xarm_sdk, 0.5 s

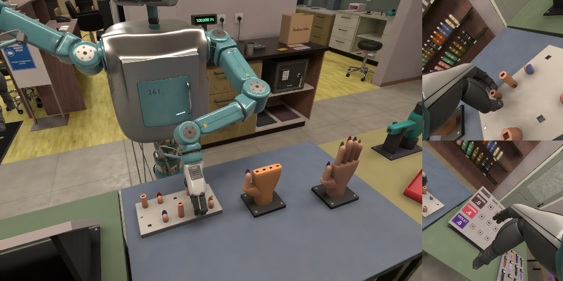R 375 -426 1157, 0 0 -100, 100 0 0, 96, tips 15 -12 123, 21 106 124, 4 106 125. L 533 -20 840, 0 0 -100, -100 0 0, 28, tips 15 -25 124, 21 -68 125, 4 -68 125. Base. Camera 1043 -162 1431, -78 30 -56, 36 93 -1
right.set_servo_cartesian([374.9, -425.7, 1156.8, 180.0, 0.0, 90.0])
right.set_gripper_position(850)
right.move_thumb(15.0, -12.0, 123.1)
right.move_index(21.2, 105.6, 124.3)
right.move_middle(4.0, 106.3, 125.3)
left.set_servo_cartesian([533.3, -20.2, 840.3, 179.9, -0.1, -90.0])
left.set_gripper_position(250)
left.move_thumb(14.6, -25.1, 124.3)
left.move_index(21.2, -68.2, 125.1)
left.move_middle(4.3, -68.5, 124.9)
base.move(0.0, 0.0, 0.0)

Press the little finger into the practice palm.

right.set_servo_cartesian([375.0, -425.6, 1156.7, 180.0, 0.0, 90.0])
left.set_servo_cartesian([533.4, -19.9, 840.4, 179.9, -0.1, -90.0])
left.set_gripper_position(122)
left.move_thumb(14.7, -33.3, 124.3)
left.move_index(21.2, -60.8, 125.2)
left.move_middle(4.3, -61.2, 124.9)
